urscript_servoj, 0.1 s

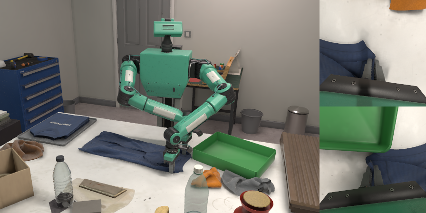R joints 77 -12 -108 80 -105 74 18, 449 201 815, 7 -1 -100, 98 -19 7, 8. L joints 86 25 -116 75 -84 65 -53, 657 163 815, -6 1 -100, 98 -20 -6, 8. Torso joints 673. Base. Camera 2000 385 1687, -91 -20 -35, -22 98 2
servoj([1.3413, -0.2043, -1.8915, 1.3966, -1.8240, 1.2840, 0.3110]) # right
rq_move(237) # right
servoj([1.4960, 0.4280, -2.0236, 1.3013, -1.4632, 1.1288, -0.9166]) # left
rq_move(237) # left
set_torso([0.673])
set_base([0.000, 0.000, 0.0000])

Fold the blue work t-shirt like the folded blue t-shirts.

servoj([1.3376, -0.2047, -1.8925, 1.3797, -1.8151, 1.2856, 0.2937]) # right
rq_move(241) # right
servoj([1.4920, 0.4335, -2.0258, 1.3073, -1.4654, 1.1243, -0.9156]) # left
rq_move(242) # left
set_base([0.000, 0.000, 0.0004])
